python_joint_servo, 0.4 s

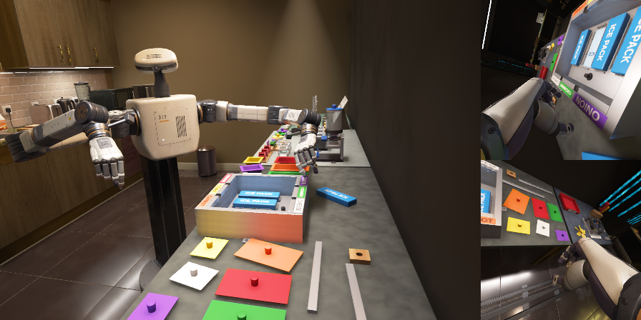R joints 75 76 -58 115 72 -78 38, 521 -360 994, 0 0 -100, 100 0 0, 13, tips 15 27 124, 15 67 125, 6 44 74, -10 40 66, -21 39 59. L joints 80 50 -76 74 109 -50 -71, 699 255 918, 45 -2 -89, -21 97 -13, 43, tips 15 -7 124, 15 -86 125, 6 -44 74, -10 -41 66, -21 -39 60. Torso joints 603. Base. Camera 1424 -557 1282, -79 55 -27, 59 81 -6
right.servo_j([1.314, 1.329, -1.007, 2.015, 1.251, -1.365, 0.660])
right.gripper.move(0.013)
right.move_thumb(0.015, 0.027, 0.124)
right.move_index(0.015, 0.067, 0.125)
right.move_middle(0.006, 0.044, 0.074)
right.move_ring(-0.010, 0.040, 0.066)
right.move_little(-0.021, 0.039, 0.059)
left.servo_j([1.388, 0.871, -1.328, 1.300, 1.907, -0.870, -1.233])
left.gripper.move(0.043)
left.move_thumb(0.015, -0.007, 0.124)
left.move_index(0.015, -0.086, 0.125)
left.move_middle(0.006, -0.044, 0.074)
left.move_ring(-0.010, -0.041, 0.066)
left.move_little(-0.021, -0.039, 0.060)
torso.move(0.603)
base.move(0.000, 0.000, 0.000)

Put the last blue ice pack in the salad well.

right.servo_j([1.313, 1.329, -1.008, 2.015, 1.251, -1.364, 0.660])
left.servo_j([1.353, 0.868, -1.227, 1.013, 2.042, -1.082, -1.706])
left.move_thumb(0.015, -0.006, 0.124)
